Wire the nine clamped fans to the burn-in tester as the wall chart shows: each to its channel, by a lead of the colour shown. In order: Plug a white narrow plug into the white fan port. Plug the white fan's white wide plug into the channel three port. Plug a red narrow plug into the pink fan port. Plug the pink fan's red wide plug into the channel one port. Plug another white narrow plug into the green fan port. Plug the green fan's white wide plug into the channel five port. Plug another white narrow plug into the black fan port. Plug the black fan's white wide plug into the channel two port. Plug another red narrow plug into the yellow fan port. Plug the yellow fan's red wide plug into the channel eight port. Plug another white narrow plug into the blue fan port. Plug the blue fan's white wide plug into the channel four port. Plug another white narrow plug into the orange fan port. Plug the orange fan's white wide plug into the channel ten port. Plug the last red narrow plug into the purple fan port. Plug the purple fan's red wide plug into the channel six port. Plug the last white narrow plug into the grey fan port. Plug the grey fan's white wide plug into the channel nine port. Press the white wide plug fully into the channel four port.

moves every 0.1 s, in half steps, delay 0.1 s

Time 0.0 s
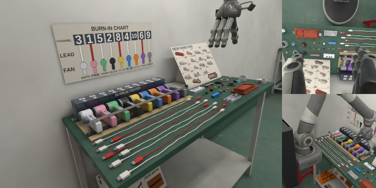C519 R606513457500600500421500438152t500408676i530590678m500590678r470590678e618387377

hold
B500500502
B500500506
B500500513
B500500520
B500500526
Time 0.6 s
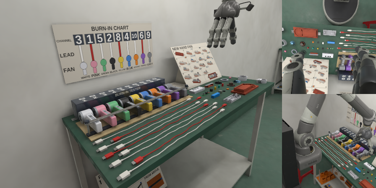C519 R602513456500600500423500436152t500408676i530590678m500590678r470590678e617387376

R498500499 B500500531
B500500537
B500500543
B500500548
B500500553
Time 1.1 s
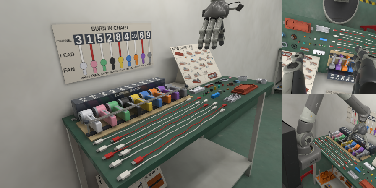C519 R585513448500600500433500426152t500408676i530590678m500590678r470590678e612387372

R498500499 B500500558
B500500562
B500500566
B500500570
B500500574
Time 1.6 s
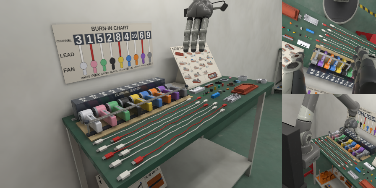C519 R560513429500600500452500412152t500408676i530590678m500590678r470590678e604387362

B500500576
B500500578
B500500580
B500500582
B500500583
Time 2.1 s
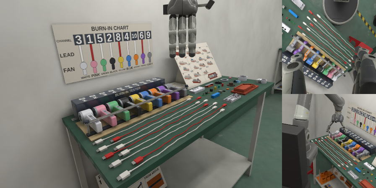C519 R535513398500600500480500402152t500408676i530590678m500590678r470590678e597387347

B500500583
B500500583
B500500582
B500500582
B500500581
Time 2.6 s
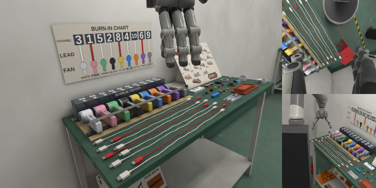C519 R520513358500600500512500401152t500408676i530590678m500590678r470590678e595387330

B500500578
B500500575
B500500573
B500500570
B500500566
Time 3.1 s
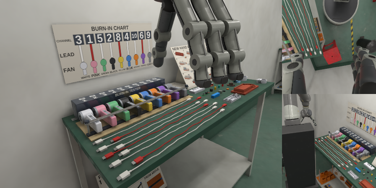C519 R518513319500600500541500409152t500408676i530590678m500590678r470590678e598387314

B500500561
B500500557
B500500553
B500500547
B500500542
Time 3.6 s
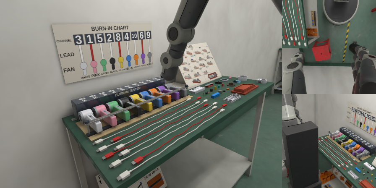C519 R524513290500600500560500420152t500408676i530590678m500590678r470590678e603387303

R499500502 B500500536
B500500530
B500500524
B500500518
R500500503 B500500512
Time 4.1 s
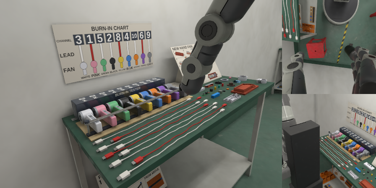C519 R530513276500600500569500428152t500408676i530590678m500590678r470590678e608387297

B500500506
R499498502 B505500501
B518500500
B533500500
B545500499
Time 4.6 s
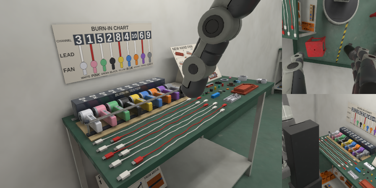C519 R528512271500600500570500429152t500408676i530590678m500590678r470590678e606387294

B552500499
B555500500
B554500500
B548500500
B537500500
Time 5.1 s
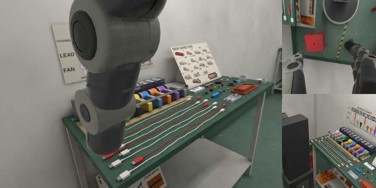C519 R506513250500600500570500429152t500408676i530590678m500590678r470590678e586387274

B523500500
B508500499
B500500495
B499500487
B500500479
